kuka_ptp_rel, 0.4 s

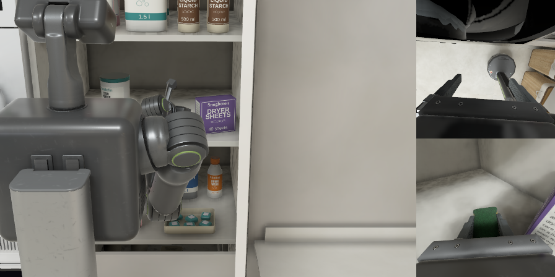R joints 38 -8 107 144 83 20, 666 -214 1262, 83 -38 -42, -42 -91 0, 48. L joints 1 145 138 -46 53 -147, 309 322 1309, 0 0 -100, 0 -100 0, 110. Torso joints 895. Camera -954 -269 1788, 94 -2 -35, -1 -100 1

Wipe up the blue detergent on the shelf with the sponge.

R: PTP_REL {A1 3.44, A2 -0.55, A3 -7.00, A4 1.04, A5 -3.56, A6 1.45}
R: GRIP(45.7)
L: PTP_REL {A1 0.49, A2 -0.80, A3 0.18, A4 -0.61, A5 0.64, A6 0.61}
